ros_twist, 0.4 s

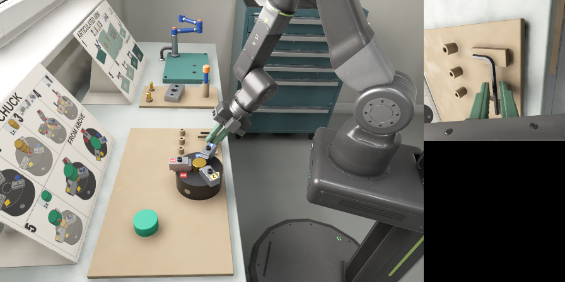R 471 9 32, 52 25 -82, -77 -28 -57, 13. Base. Camera 275 678 602, 22 -74 -64, -95 -31 4

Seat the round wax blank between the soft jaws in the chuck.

twist: {linear: {x: -0.021, y: -0.007, z: 0.147}, angular: {x: -0.08, y: -0.25, z: 0.03}}
gripper: {position: 0.015}
cmd_vel: {linear: {x: 0.000, y: 0.000}, angular: {z: 0.000}}
